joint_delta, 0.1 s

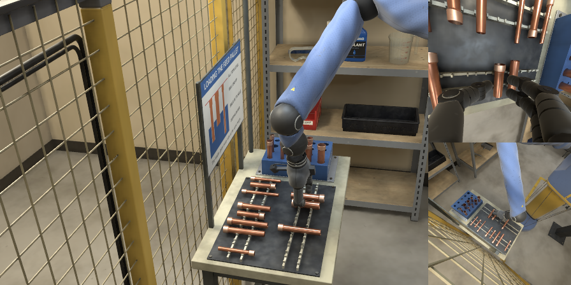R joints 100 21 -130 107 -75 -8 -113, 701 -222 72, 7 -39 -92, 27 -88 39, 28, tips 0 -26 176, 15 25 178, -15 24 178. Torso joints 831. Base. Camera 140 1022 976, 52 -72 -46, -83 -55 -7

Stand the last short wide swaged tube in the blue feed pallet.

R498500499499502498500499t500501500i500500500m500500500
